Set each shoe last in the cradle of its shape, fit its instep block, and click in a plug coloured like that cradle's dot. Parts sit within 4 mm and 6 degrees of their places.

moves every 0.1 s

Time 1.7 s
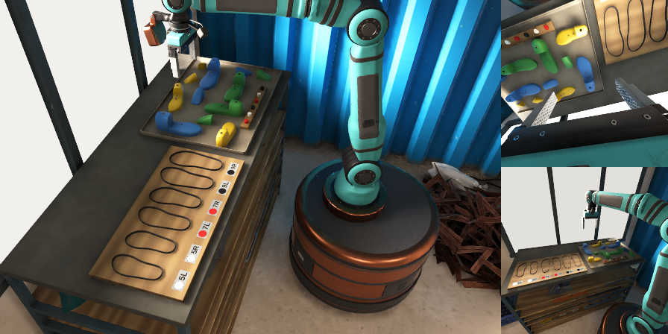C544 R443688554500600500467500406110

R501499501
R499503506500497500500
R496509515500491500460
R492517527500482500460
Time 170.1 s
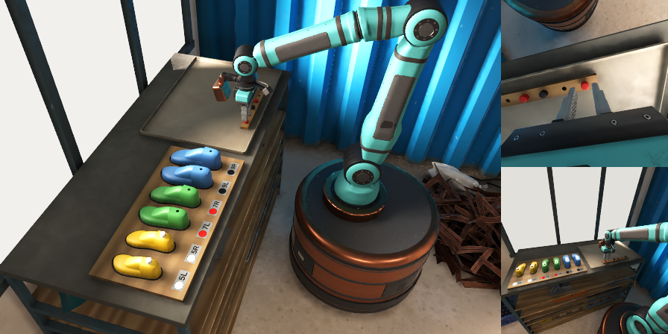C544 R492747568500600500473500404028

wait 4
R500500499
hold
hold
hold
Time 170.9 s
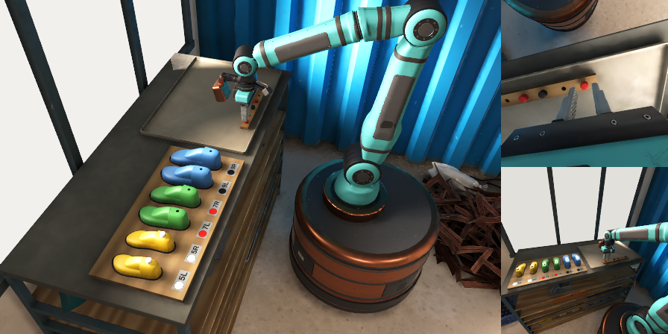C544 R491748567500600500473500404028

hold
R501505500
R501511500
R501515500
R501513500
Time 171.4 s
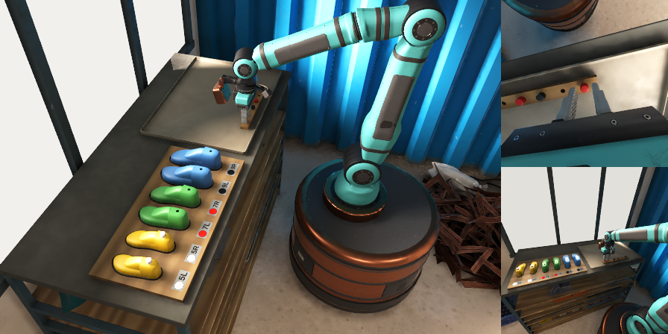C544 R492751568500600500473500404028

hold
R501503500
hold
R501500500500500500472
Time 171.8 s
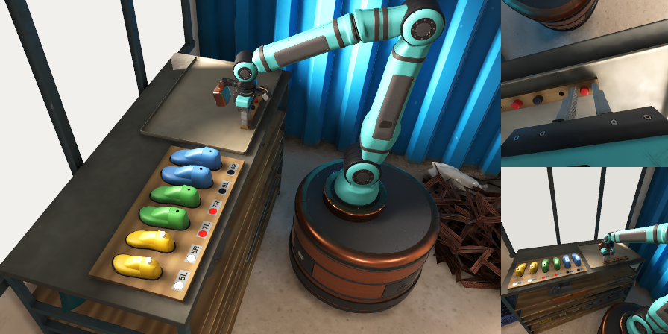C544 R492753568500600500473500404028

hold
hold
hold
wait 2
R500486499
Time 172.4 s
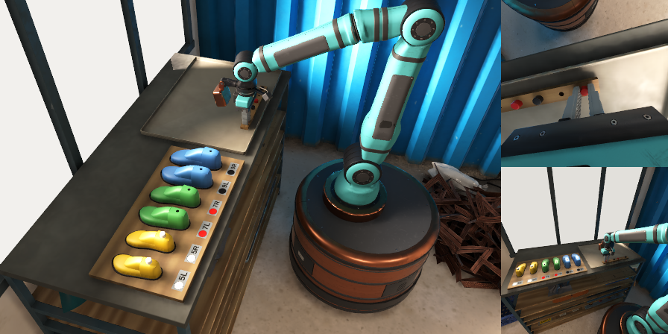C544 R492753568500600500473500404014

R499472495
R493459482
R487455466
R479460447
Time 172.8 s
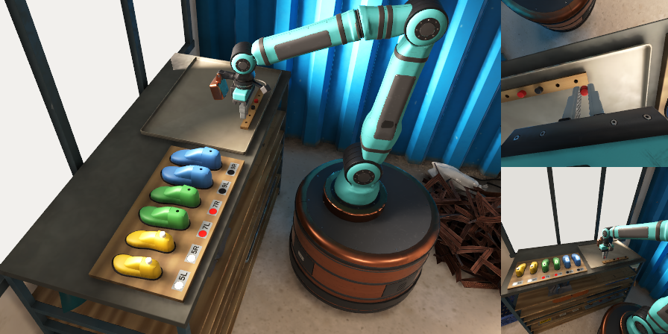C544 R489741561500600500473500404014

R474467433
R470475424
R468481420
R468484419
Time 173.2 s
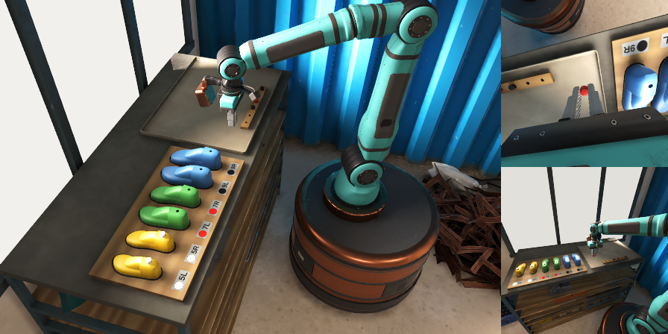C544 R479732536500600501473501404014

R467485418
R468485418
R467485418
R468486418
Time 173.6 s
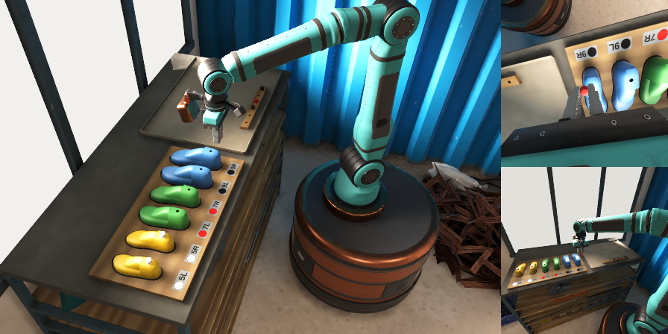C544 R470728513500600501473501404014

R468486419
R468486419
R467485419
R467485419
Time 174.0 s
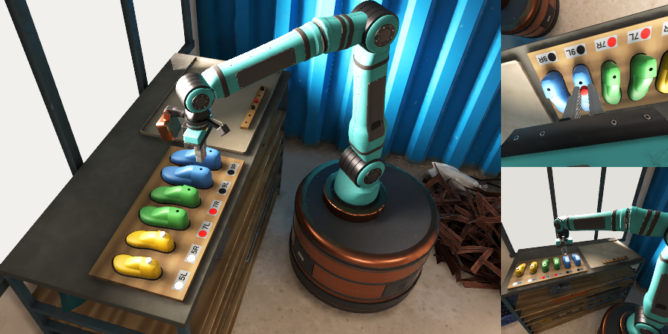C544 R458723482500600501473501404014

R467487419
R469493421
R471502426
R477517441
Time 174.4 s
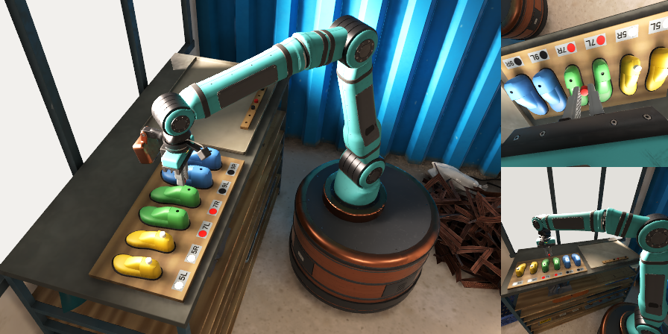C544 R449721456500600501473501404014

R484529458
R491536478
R496534491
R500523499
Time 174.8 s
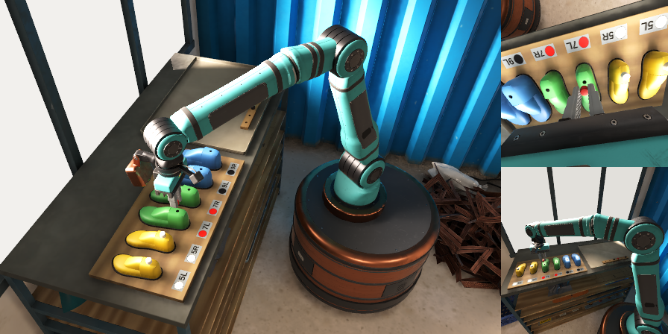C544 R445733448500600500473500404014

R501512500
hold
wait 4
R501498501
R502498502
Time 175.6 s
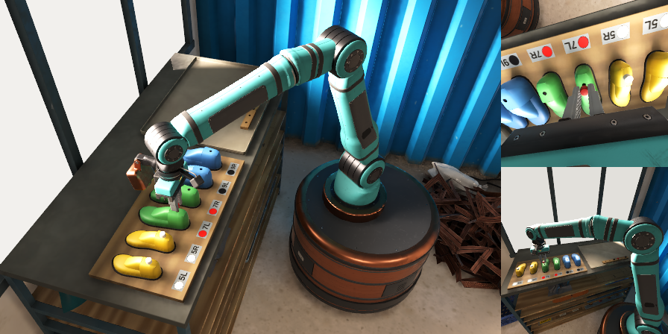C544 R445735448500600500473500404014

hold
hold
R501498501
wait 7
R501502500
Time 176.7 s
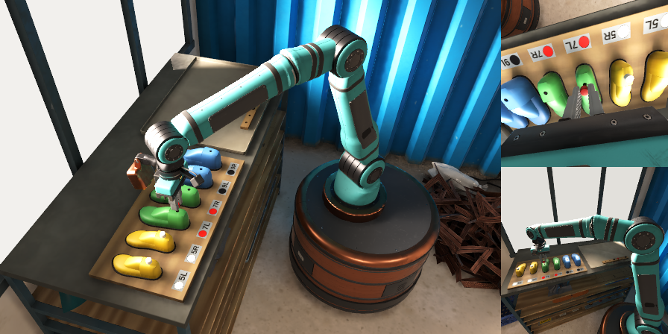C544 R445735448500600500473500404014

R501506500500501500500
R501508500
R501508500
R501511501
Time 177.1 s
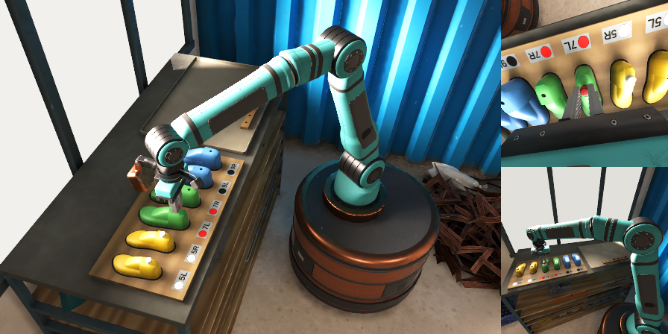C544 R445737448500600500473500404014

R501514501
R501516501
R501516501
hold
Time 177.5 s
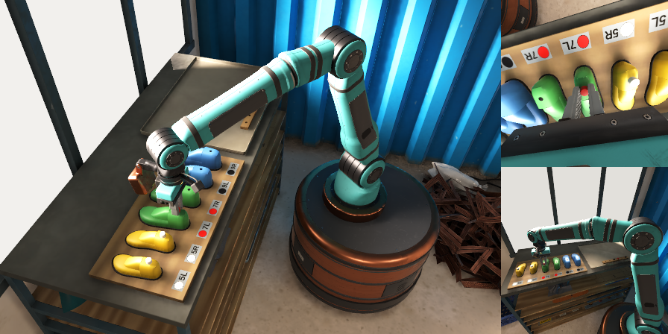C544 R445740448500600499473499404014

hold
hold
R501505501500500500500
R501500501500500500510
R501499501
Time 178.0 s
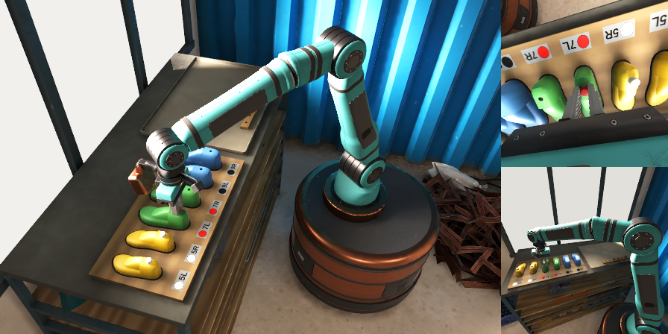C544 R445740448500600500473500404019

hold
hold
R501496501
R502486501
R503475504
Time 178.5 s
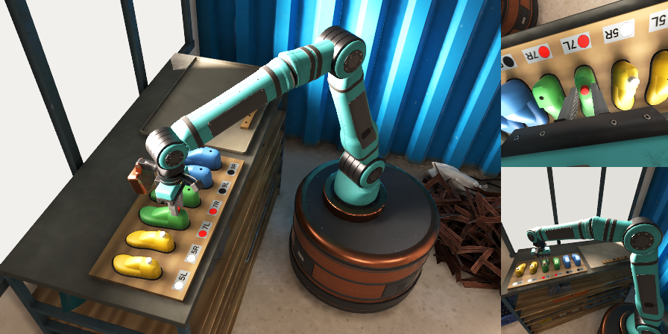C544 R445738448500600500473500404024

R507465515
R512464529500500500504
R519472549
R526483564
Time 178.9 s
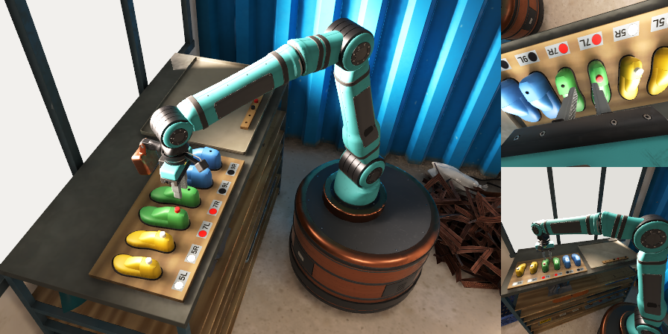C544 R449728458500600500473500404028

R530494574
R532501578
R532505579
R532506579
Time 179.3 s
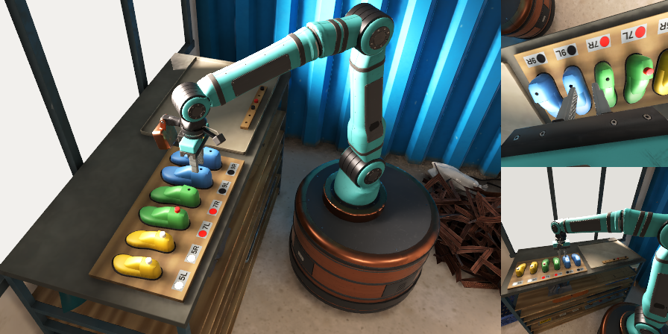C544 R458728484500600499472499404028

R531506579
R531506579
R531506579
R532507579
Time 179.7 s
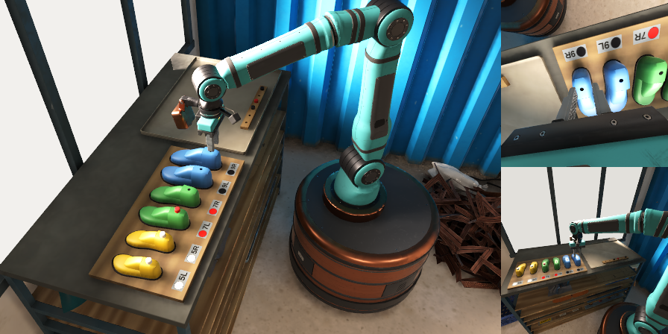C544 R468731510500600499472499404028

R532507579
R532507580
R531507580501499500500
R531506580
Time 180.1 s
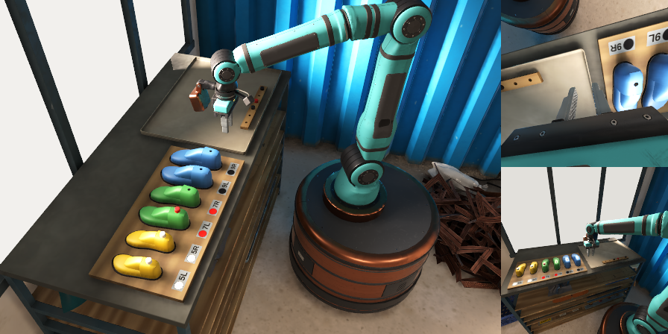C544 R478734537500600499473499404028

R531506580
R531506579
R531507579
R532507579
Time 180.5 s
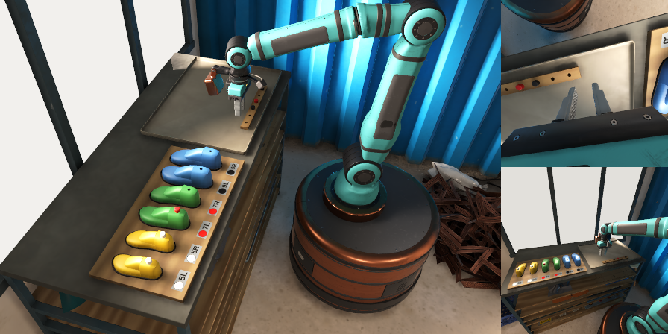C544 R487736563500600499473499404028

R531508580
R531509579
R529513575
R526518568
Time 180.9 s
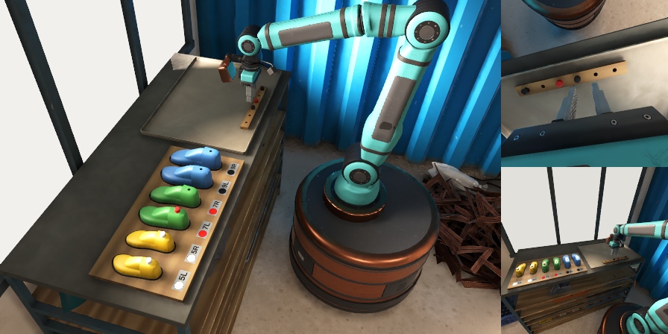C544 R497740589500600499473499404028

R520522552
R513523534
R507517517
R503509507
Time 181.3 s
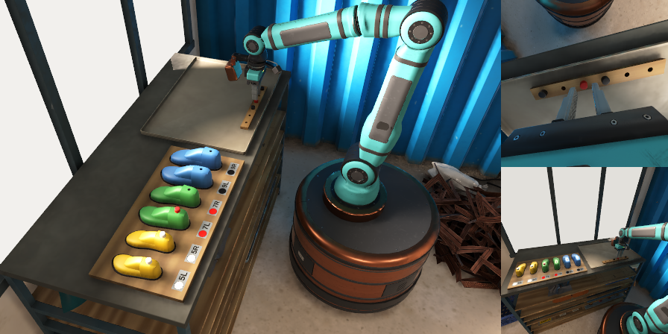C544 R501747600500600499473499404028

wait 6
R500499499
hold
hold
hold
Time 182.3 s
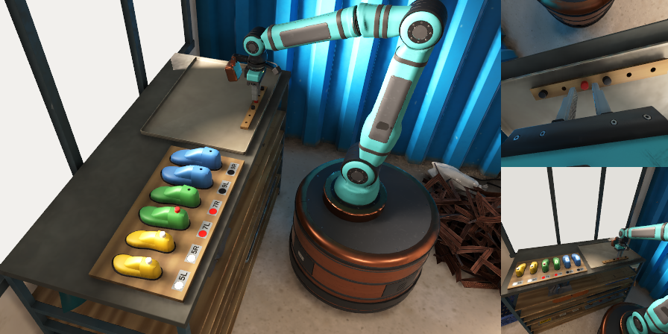C544 R500748600500600500473500404028

R501506500
R501512499
R501515499
R500513499
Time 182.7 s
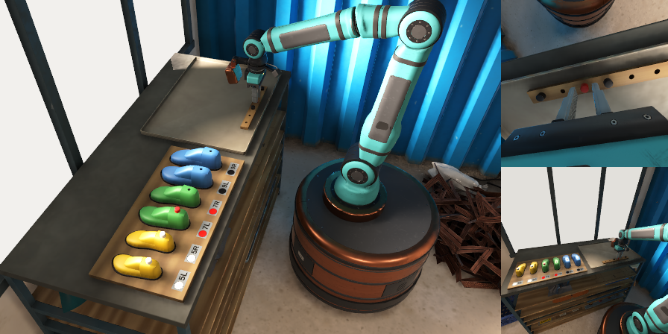C544 R501751600500600500473500404028

R500507500
hold
hold
R501500500500500500472
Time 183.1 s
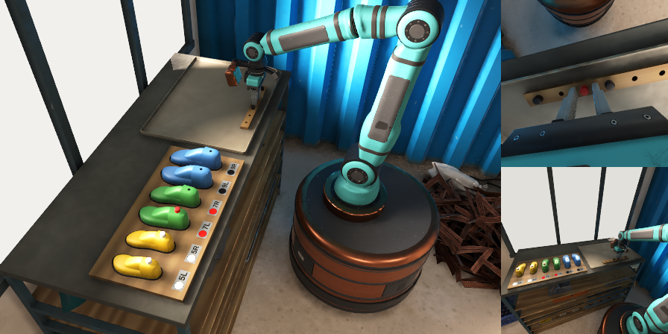C544 R500753600500600500473500404028

hold
hold
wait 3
R500486499
R499473495
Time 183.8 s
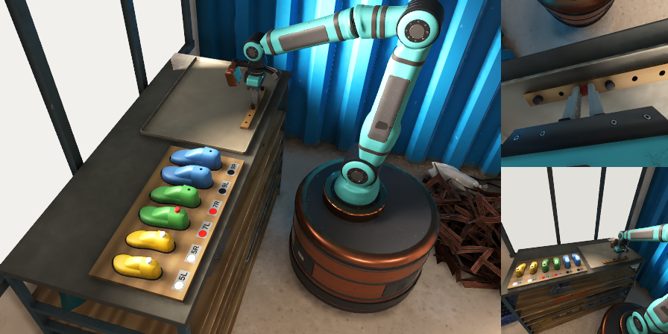C544 R500752600500600500473500404014

R494460482
R488457466
R480463447
R473472432
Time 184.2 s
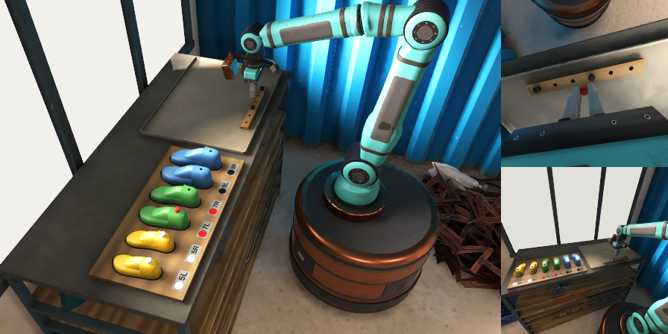C544 R497740591500600501473501404014

R470481423
R468487418
R468490417
R468491417
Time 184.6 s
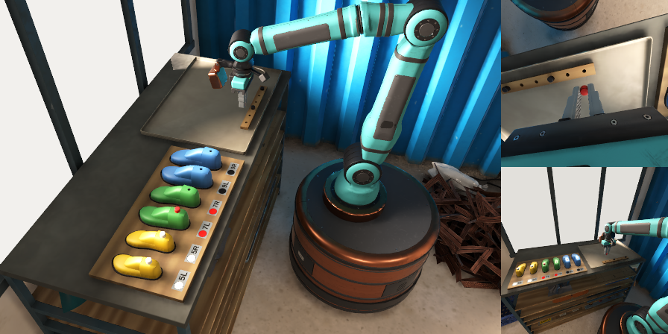C544 R489735569501600501473501404014

R468491417
R468491417
R467491417
R468492417
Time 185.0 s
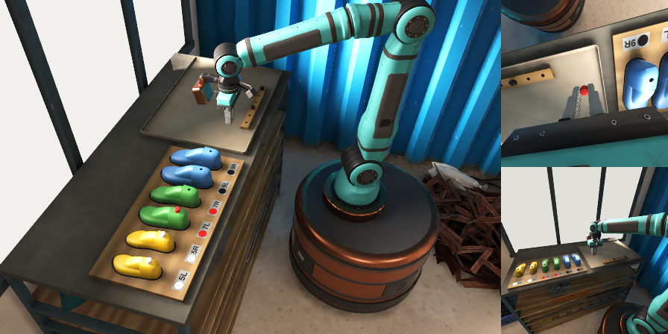C544 R477731538500600501473501404014

R468491417
R468492417
R468491417
R467492417
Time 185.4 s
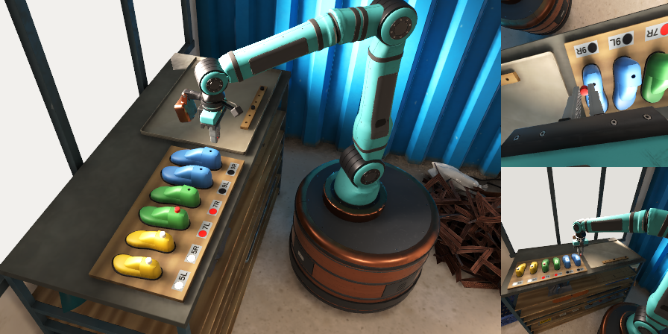C544 R468729514500600501473501404014

R468492417
R468495418
R470502422
R472510430
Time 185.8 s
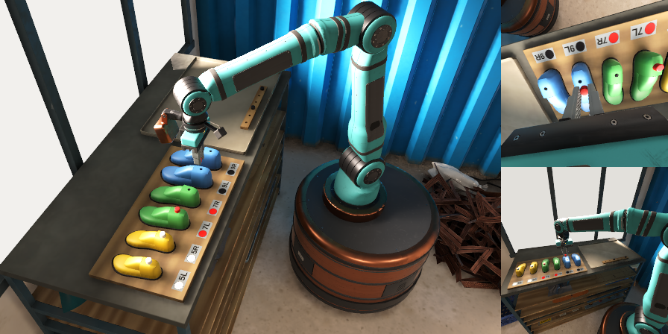C544 R456727483500600501473501404014

R480519448
R487523467
R495518485
hold
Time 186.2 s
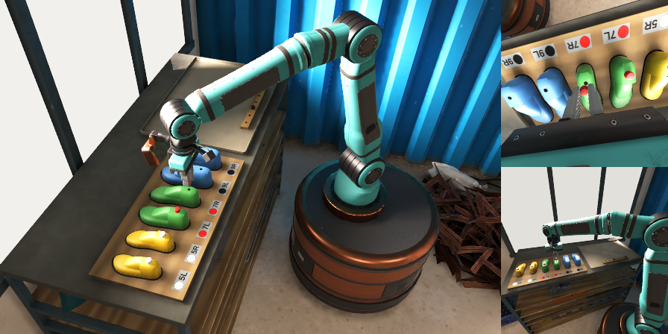C544 R451734469501600500473500404014

hold
R500500500
R500499500
hold
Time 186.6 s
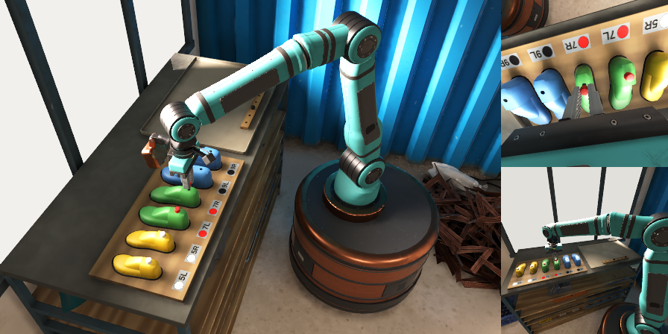C544 R451735469500600500473500404014

hold
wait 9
R501502501
R501506501
R501508501
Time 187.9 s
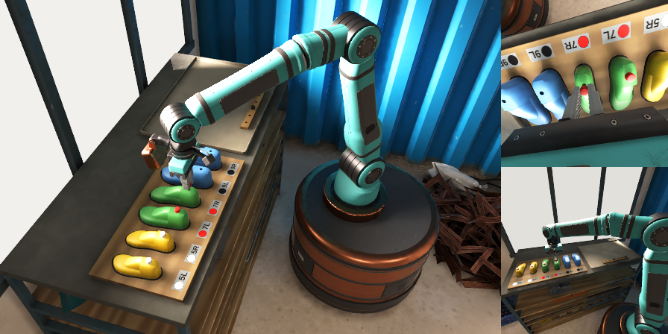C544 R451736469500600500473500404014

R501508500
R501511500
R501514500
R501517500
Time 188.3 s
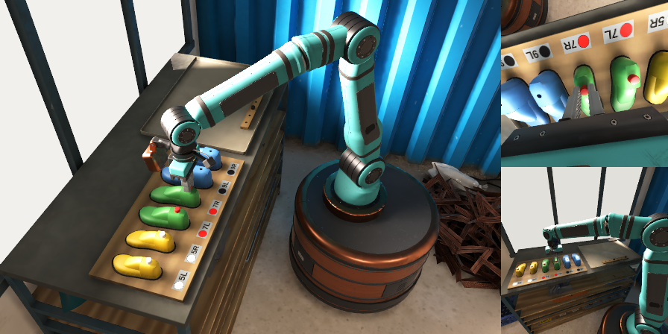C544 R451739469500600500473500404014

R501517500
hold
R501512500
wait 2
R501506500
R501501500500500500510
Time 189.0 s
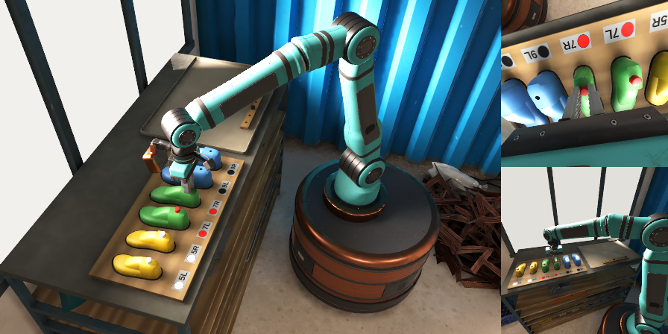C544 R451740469500600500473500404014

R501499500
hold
hold
R501497501
R501488501
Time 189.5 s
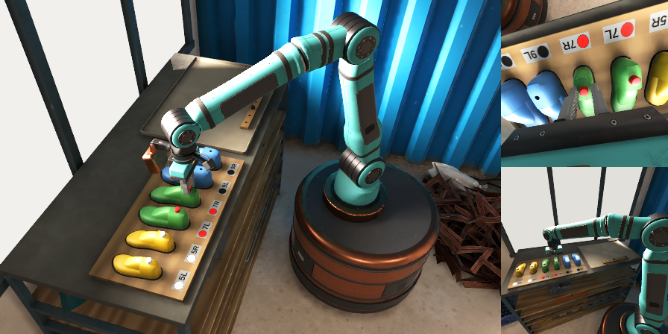C544 R451740469500600500473500404025

R502476503
R507467513
R512466526500500500503
R519474545
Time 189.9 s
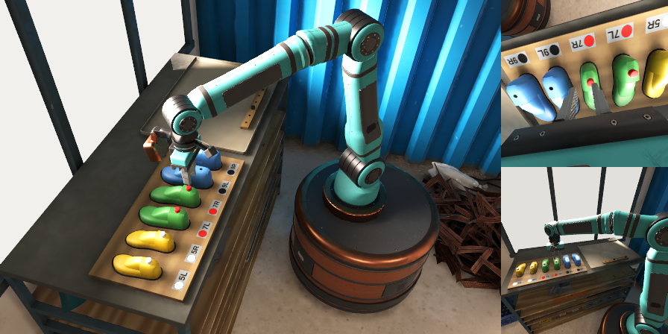C544 R453730474500600500473500404028

R525484560
R530496570
R532503574
R532508575
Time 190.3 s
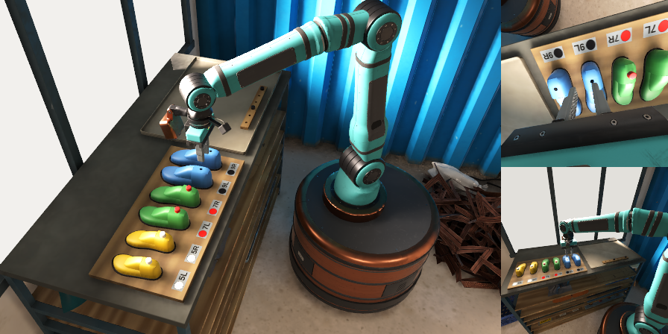C544 R461729496500600500473500404028

R532509576
R532510576
R532510576
R532510576
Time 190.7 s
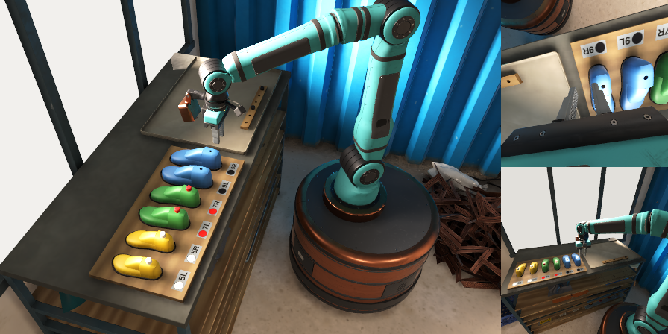C544 R471733521500600499473499404028

R532510576
R532510576
R532510576
R532510576
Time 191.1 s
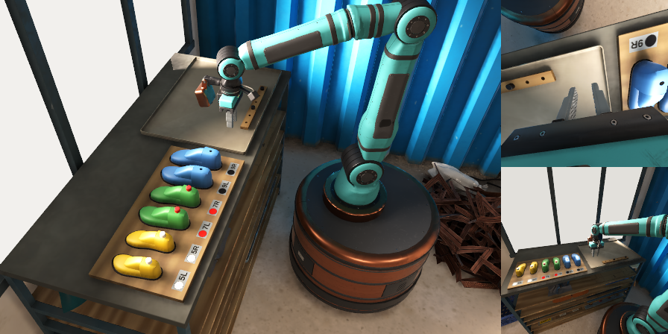C544 R481736547500600499473499404028

R532510576
R532511576
R531512575
R530514572
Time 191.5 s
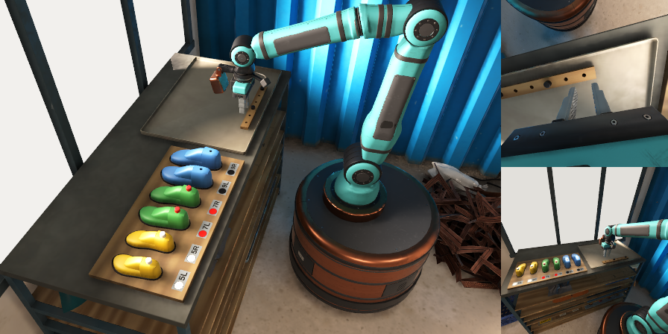C544 R491740572500600499473499404028

R528516565
R522518551
R515519535
R508513519
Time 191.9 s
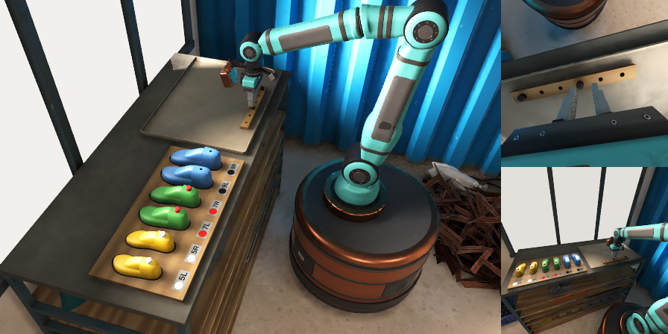C544 R497746588500600499473499404028

hold
R501501502
hold
hold
R500506500
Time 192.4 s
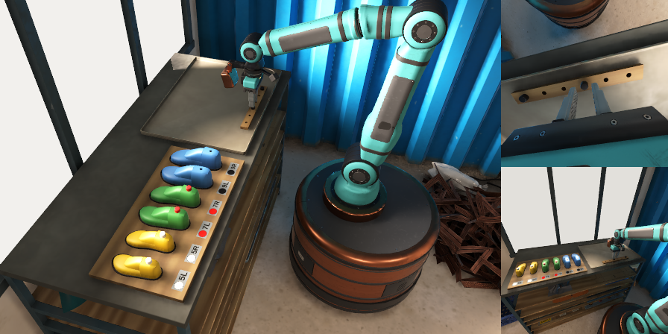C544 R498748589500600500473500404028

R500512500
R500515500
R501513500
hold
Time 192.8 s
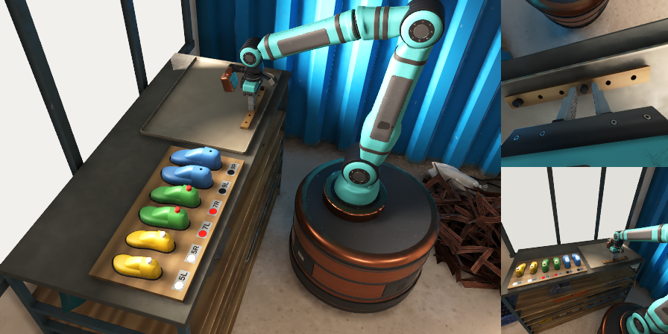C544 R497752589500600500473500404028

hold
R501500500
R500500500500500500472
hold
hold
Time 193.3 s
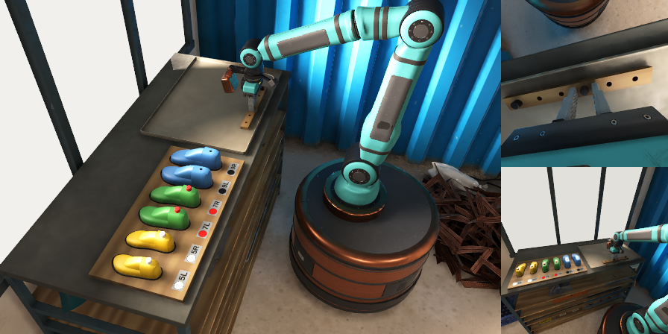C544 R497753589500600500473500404028

R501499499
hold
hold
hold
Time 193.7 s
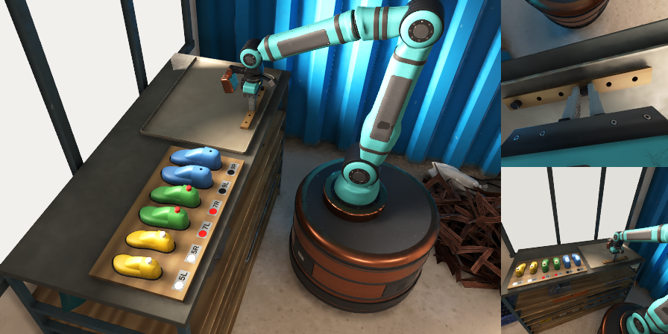C544 R497753589500600500473500404014

hold
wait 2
R500486499
R499473496
R495461485
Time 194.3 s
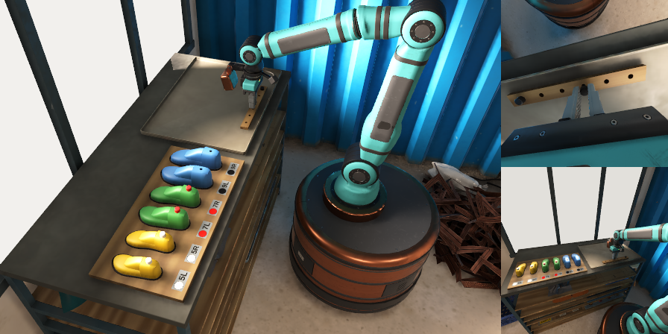C544 R497748589500600500473500404014

R489458470
R480463451
R474470437
R470479427
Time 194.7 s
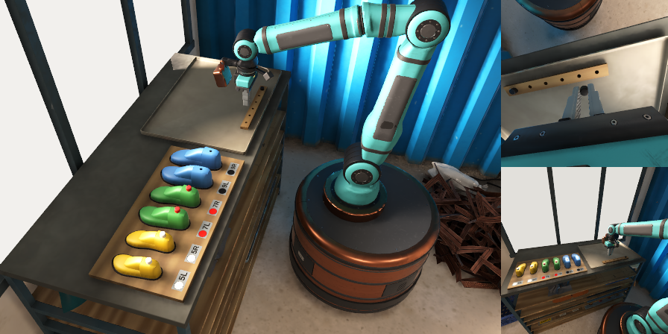C544 R492738576500600501473501404014

R469485423
R468488421
R468489420
R468489420
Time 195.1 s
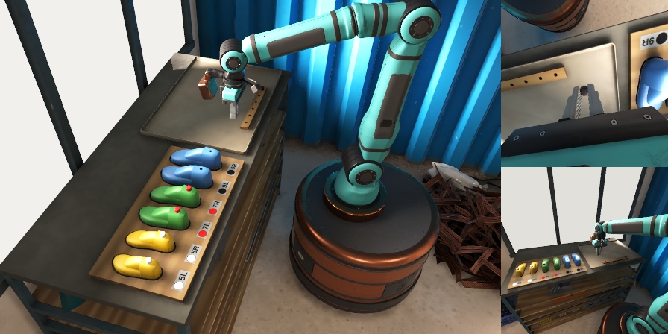C544 R481733547501600501473501404014

R468490420
R468490421
R468490421
R468491421
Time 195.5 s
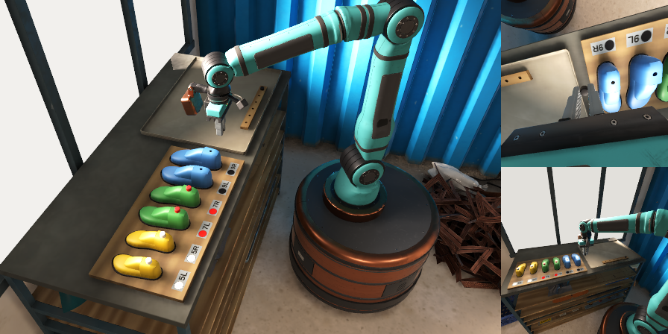C544 R470729521501600501473501404014

R468493422
R469497425
R472503431
R479511447
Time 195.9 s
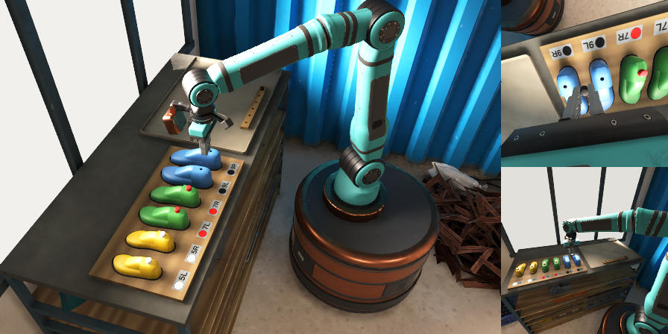C544 R461729496501600501473501404014

R486516465
R493514482
R498508493
hold
